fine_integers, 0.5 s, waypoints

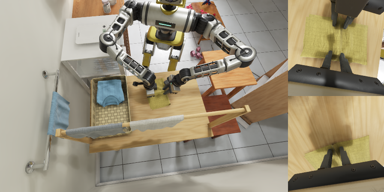R 447 3 15, -3 7 -100, -93 -37 0, 25. L 401 96 17, 16 -40 -90, -93 -37 0, 25. Base. Camera 829 60 885, -38 -10 -92, -26 97 0
44688,276,1507,-25711,17337,921,2490,40132,9589,1693,23571,-15958,5322,2491,0,0,0

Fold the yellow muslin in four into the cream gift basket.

45251,550,1402,-25720,17333,919,1246,40818,9910,1491,23588,-15963,5277,1261,5,1,0
